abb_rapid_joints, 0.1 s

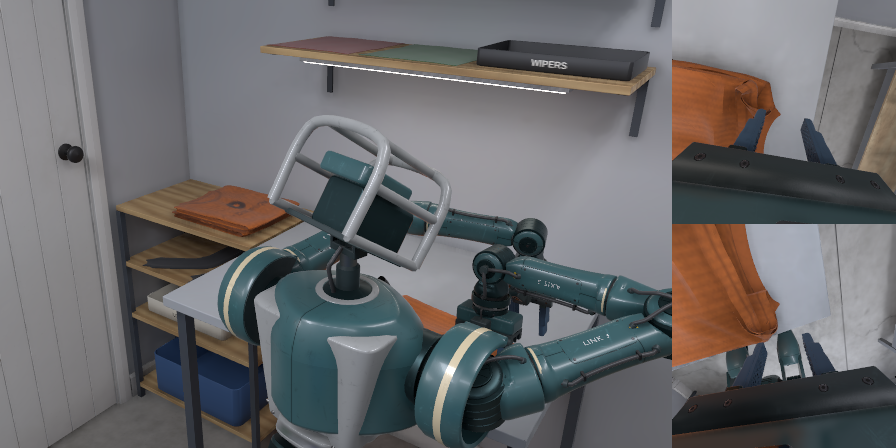R joints 113 44 -93 134 -64 91 -90, 272 -141 899, -8 -6 -99, 0 -100 6, 50. L joints 107 -10 -98 63 104 -82 72, 478 -139 899, 14 -7 -99, -1 -100 7, 50. Torso joints 244. Base. Camera -688 -550 1601, 72 58 -38, 63 -77 2
T_ROB_R: MoveAbsJ [113.2,43.5,-93.4,134.4,-64.4,91.0,-90.2], vmax, fine, tool0;
T_ROB_R: g_MoveTo 50.4;
T_ROB_L: MoveAbsJ [107.2,-10.0,-97.6,63.5,103.6,-82.0,72.3], vmax, fine, tool0;
T_ROB_L: g_MoveTo 50.4;
Set_torso [244.1];
Set_base [0.0,0.0,0.0];

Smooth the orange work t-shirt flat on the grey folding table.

T_ROB_R: MoveAbsJ [113.4,41.2,-93.7,133.3,-64.8,91.2,-89.1], vmax, fine, tool0;
T_ROB_L: MoveAbsJ [107.1,-8.0,-97.3,65.9,103.3,-81.1,72.9], vmax, fine, tool0;
Set_base [-0.1,0.1,0.0];
